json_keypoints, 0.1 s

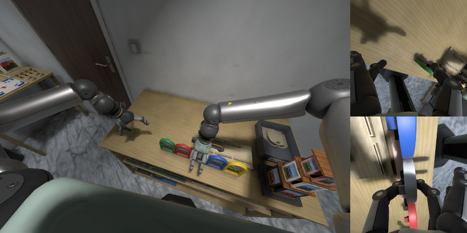R 408 -66 109, -7 0 -100, -99 14 7, 0, tips 0 -10 144, 23 96 135, 0 7 146, -23 92 137. L 466 303 191, 21 -30 -93, 31 -88 35, 99, tips 0 60 145, 23 -100 131, 0 -57 147, -23 -102 129. Base. Head 11 50. Camera 131 17 742, 63 12 -77, 19 -98 0
{"right": {"points": [416.6, -66.6, 228.8, 417.8, -67.7, 108.4, 398.0, -64.8, 109.9], "thumb": [0.0, -10.3, 143.7], "index": [23.0, 95.5, 135.0], "middle": [0.0, 7.2, 146.0], "ring": [-23.0, 92.5, 137.5]}, "left": {"points": [440.4, 339.5, 302.2, 484.0, 250.8, 211.8, 447.6, 356.2, 169.5], "thumb": [0.0, 59.6, 145.4], "index": [23.0, -100.1, 131.4], "middle": [0.0, -57.3, 146.7], "ring": [-23.0, -102.4, 129.2]}, "base": [0.0, 0.0, 0.000], "head": [0.196, 0.872]}

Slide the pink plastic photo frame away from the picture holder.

{"right": {"points": [416.6, -66.8, 232.2, 418.1, -67.9, 111.8, 398.4, -65.1, 113.2], "thumb": [0.0, 17.7, 125.5], "index": [23.0, 88.5, 139.5], "middle": [0.0, -37.1, 110.6], "ring": [-23.0, 87.7, 140.3]}, "left": {"points": [440.3, 339.7, 302.2, 484.0, 250.8, 211.8, 447.5, 356.6, 169.4], "thumb": [0.0, 59.2, 145.3], "index": [23.0, -103.7, 128.0], "middle": [0.0, -56.9, 147.1], "ring": [-23.0, -102.1, 128.8]}, "base": [0.0, 0.2, 0.000]}
